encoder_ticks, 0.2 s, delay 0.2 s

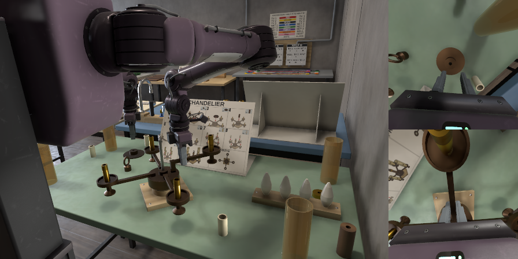R joints 85 37 -109 110 -71 -13 31, 399 -132 897, 2 -1 -100, -75 -66 0, 11. L joints 87 17 -125 45 -61 22 64, 626 235 876, 0 0 -100, 88 48 0, 34. Torso joints 807. Base. Camera -360 -500 1308, 87 36 -33, 37 -93 -5
3011,2466,813,3299,1238,1904,2398,11,3035,2240,626,2562,1358,2295,2771,34,807,0,0,2048

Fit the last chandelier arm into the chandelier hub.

3001,2461,807,3290,1247,1893,2393,0,3035,2241,626,2563,1358,2295,2771,34,807,0,0,2048
